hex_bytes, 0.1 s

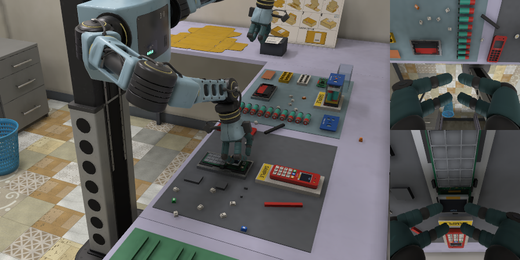R 138 659 1027, 27 96 -12, 40 0 92, 31, tips 19 -25 110, 19 22 109, -19 16 108, -19 -17 107. L 224 442 1465, -11 99 4, -39 0 -92, 7, tips 19 12 109, 19 -12 109, -19 -12 109, -19 12 109. Base. Camera 1492, 0 48 88, 100 0 0

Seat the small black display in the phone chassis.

800800800800800800DB68007F380180080080080080E7FF8007F27FF800800800800800800EF4800800800800800800800800800800800800800800800
